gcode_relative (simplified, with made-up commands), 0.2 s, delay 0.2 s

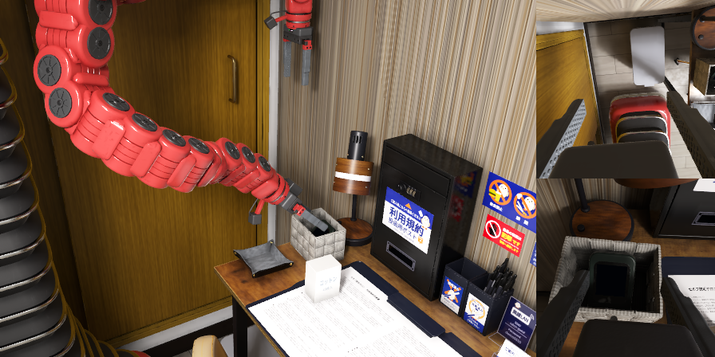R 584 -237 119, 72 -5 -69, -7 -100 0, 70. L 706 52 386, 0 0 -100, 0 -100 0, 80. Camera -80 -1145 810, 45 77 -46, 87 -50 1

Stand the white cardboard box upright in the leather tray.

T1 G91 G1 X-21.9 Y-35.3 Z8.7 A0.8 B6.7 C-0.6 S67.3
T2 G91 G1 X0.1 Y0.1 Z0.0
